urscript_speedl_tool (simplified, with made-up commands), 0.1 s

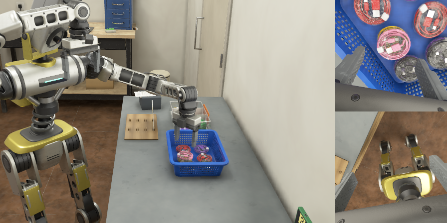R -283 385 1168, 0 100 0, -69 0 -72, 110. L 99 707 1282, 0 100 0, 77 0 -64, 77. Base. Camera 805, 1 41 91, 100 -4 0

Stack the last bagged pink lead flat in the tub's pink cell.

right: speedl(in_tool([0.000, 0.000, 0.000, 0.00, 0.00, 0.00]), a=5)
right: rq_move(0)
left: speedl(in_tool([-0.002, 0.005, 0.060, 0.00, 0.00, 0.00]), a=5)
left: rq_move(77)
set_base([0.000, 0.000, 0.00])
